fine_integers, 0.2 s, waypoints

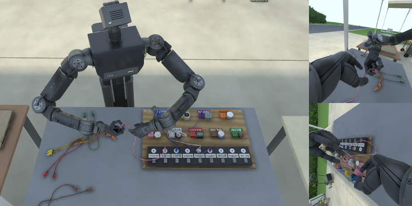R 375 -59 216, -40 91 -3, 55 22 -80, 3, tips 15 28 90, 15 48 91, 5 38 53, -9 36 47, -18 35 42. L 432 -20 251, -64 -38 -67, -46 88 -5, 15, tips 13 -20 105, 13 -59 106, 5 -36 62, -8 -34 55, -18 -33 50. Base. Camera 1162 -169 1436, -57 21 -79, 31 95 3
37451,-5891,21625,-13886,-8060,-1713,258,1463,2765,8995,1543,4803,9140,523,3763,5277,-894,3567,4699,-1837,3504,4244,43219,-1971,25133,5279,-22623,3079,1506,1268,-1979,10467,1293,-5861,10562,550,-3631,6189,-800,-3392,5503,-1801,-3312,4954,0,0,0

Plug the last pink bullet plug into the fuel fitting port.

37460,-5883,21627,-13896,-8078,-1733,0,1523,3374,8749,1652,4247,8883,525,3765,5269,-915,3591,4697,-1802,3505,4232,41529,-4068,24998,5627,-21593,3953,1512,1199,-2010,10466,1290,-5837,10561,548,-3659,6137,-803,-3395,5436,-1746,-3319,4891,2,-1,-1
